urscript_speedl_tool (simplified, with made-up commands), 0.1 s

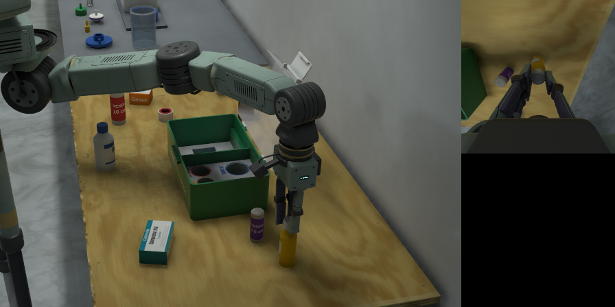R 130 774 1051, 0 100 0, 34 0 -94, 24. Base. Camera 883, 1 51 86, 100 -2 0

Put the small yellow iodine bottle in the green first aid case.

speedl(in_tool([0.000, 0.000, 0.000, 0.00, 0.00, 0.00]), a=5)
rq_move(210)
set_base([0.000, 0.000, 0.00])
